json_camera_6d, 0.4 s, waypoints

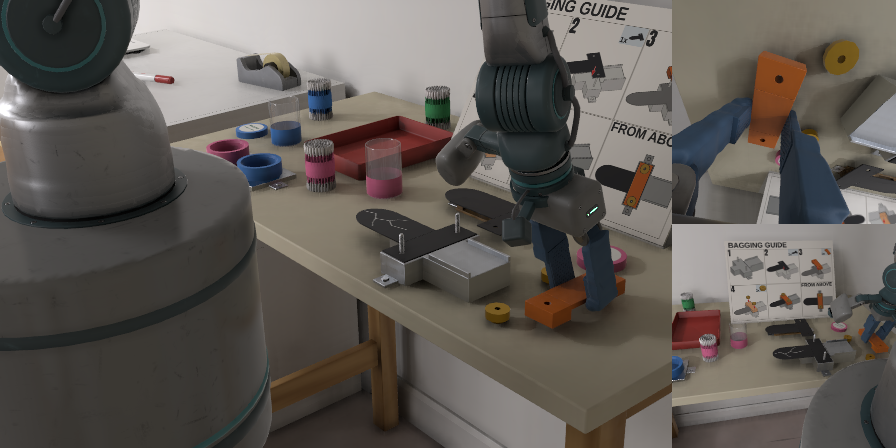R 259 67 1020, 31 78 54, -59 -30 75, 39. Camera 514, -6 -91 -40
{"arm": {"position": [0.259, 0.067, 1.020], "rotation": [-0.750, 0.550, -0.369, -0.587, -0.296, 0.753], "gripper": 0.039}}

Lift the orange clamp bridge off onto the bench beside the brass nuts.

{"arm": {"position": [0.259, 0.073, 1.022], "rotation": [-0.752, 0.548, -0.367, -0.588, -0.305, 0.749], "gripper": 0.028}}
